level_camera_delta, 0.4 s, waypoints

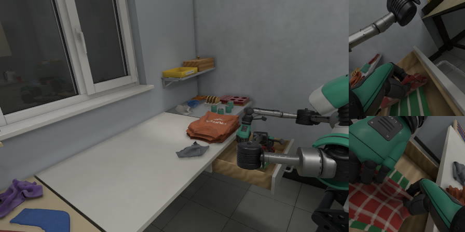R 407 697 1234, 15 96 23, -59 27 -76, 0, tips 17 47 120, 20 62 125, 4 61 125, -13 56 121, -27 58 109. L 517 697 1143, 16 96 22, -59 27 -76, 0, tips 17 -45 121, 21 -61 126, 4 -59 125, -13 -54 122, -27 -55 110. Base. Camera 1442, -3 35 94, 100 9 0

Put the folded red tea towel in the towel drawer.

R487528483505500496500t501516492i500485495m500493497r500499500l500500500 L487529482504500496500t501481491i499517494m501508496r500500500l500500500 B500500500
